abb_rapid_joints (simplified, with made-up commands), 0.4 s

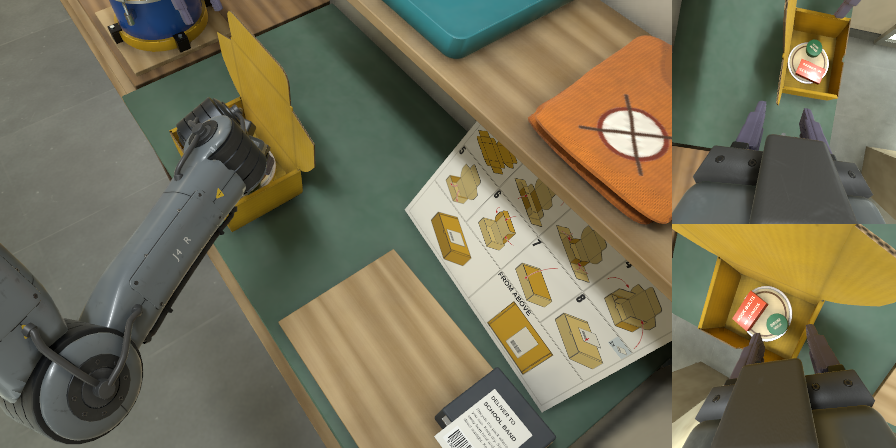R joints 0 35 -30 111 -50 -47 62, 381 -131 944, 32 35 -88, 55 -83 -13, 61. L joints 37 43 -47 98 -73 -11 32, 455 141 1039, 4 -53 -84, -100 1 -5, 50. Torso joints 621. Base. Camera 202 -655 1638, 28 41 -87, 82 -57 -1
T_ROB_R: MoveAbsJ [-0.2,35.5,-30.1,111.2,-50.0,-46.6,61.6], v10, fine, tool0;
T_ROB_R: g_MoveTo 61.3;
T_ROB_L: MoveAbsJ [36.6,43.0,-46.6,97.9,-73.2,-11.0,31.6], v10, fine, tool0;
T_ROB_L: g_MoveTo 50.0;
Set_torso [621.2];
Set_base [0.0,0.0,0.0];

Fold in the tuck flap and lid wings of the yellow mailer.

T_ROB_R: MoveAbsJ [-6.3,47.8,-22.1,112.9,-45.3,-15.1,44.6], v150, fine, tool0;
T_ROB_R: g_MoveTo 50.3;
T_ROB_L: MoveAbsJ [36.8,43.0,-46.7,97.9,-73.2,-11.3,31.6], v10, fine, tool0;
Set_base [0.2,-0.1,0.0];
